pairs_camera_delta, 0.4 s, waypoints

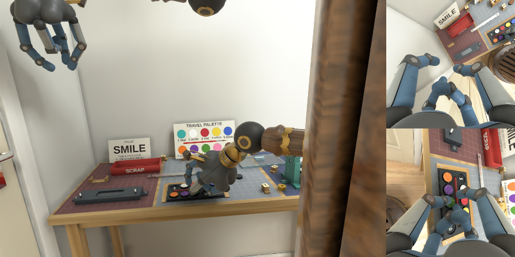R 10 203 695, -48 64 60, 63 -23 74, 12, tips 0 -11 177, 32 0 179, 0 21 177, 26 0 113. L -360 -176 570, -5 80 60, 96 -12 24, 30, tips 0 22 179, 50 0 179, 0 -27 179, 26 0 114. Camera 402, -6 -97 -25

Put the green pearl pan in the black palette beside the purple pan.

R: position x=+0 y=+2 z=+0 grip=-12 thumb thumb_x=+0 thumb_y=+5 thumb_z=-3 index index_x=+0 index_y=+0 index_z=+0 middle middle_x=+0 middle_y=-8 middle_z=-4 ring ring_x=+0 ring_y=+0 ring_z=+0 | L: position x=+0 y=+0 z=+0 grip=-1 thumb thumb_x=+0 thumb_y=+0 thumb_z=+1 index index_x=+0 index_y=+0 index_z=+0 middle middle_x=+0 middle_y=+0 middle_z=+0 ring ring_x=+0 ring_y=+0 ring_z=+0
